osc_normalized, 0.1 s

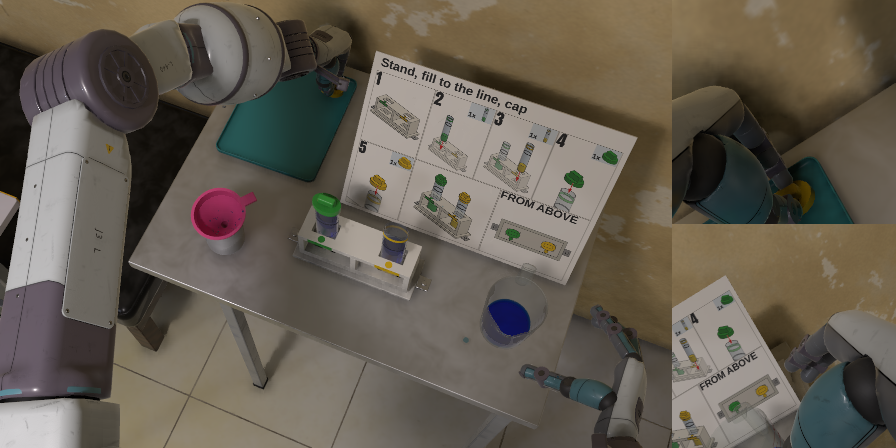R 692 -3 151, 13 86 -49, 99 -14 2, 119, tips 21 -12 152, 30 128 154, 5 128 155. L 829 635 33, 0 -1 -100, -93 -36 0, 0, tips 22 -44 154, 24 -75 155, 9 -55 93. Camera 226 3 1281, 29 30 -91, 71 -70 -1

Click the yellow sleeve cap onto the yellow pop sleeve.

[0.000, 0.000, 0.000, 0.000, 0.000, 0.000, -1.00, 0.000, 0.000, 0.000, 0.000, 0.000, 0.000, 0.000, 0.000, 0.000, 0.000, -0.001, 0.000, 0.000, 0.000, 0.000, 0.99, 0.007, -0.034, -0.012, 0.007, 0.035, -0.007, 0.000, 0.004, -0.024]
